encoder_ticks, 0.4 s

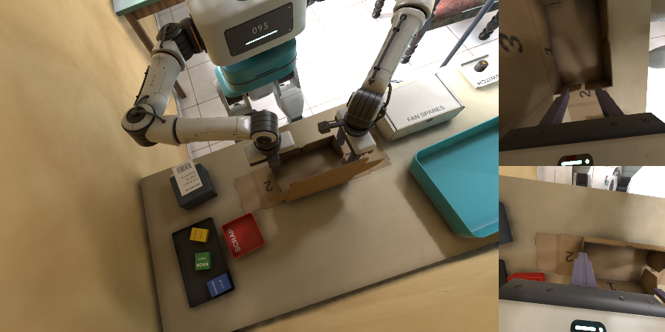R joints 99 30 -94 97 -83 89 -108, 463 -111 77, 1 0 -100, 9 100 0, 0. L joints 118 18 -124 84 120 -70 138, 512 107 79, 1 0 -100, -100 8 -1, 63. Torso joints 293. Base. Camera 753 -166 846, -39 -2 -92, 35 92 -17
3169,2391,975,3153,1104,3057,815,0,3385,2256,634,2999,3415,1246,3614,63,293,0,0,2048

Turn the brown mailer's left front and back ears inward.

3179,2400,980,3150,1117,3074,802,0,3364,2252,630,2989,3410,1253,3608,64,292,0,0,2048
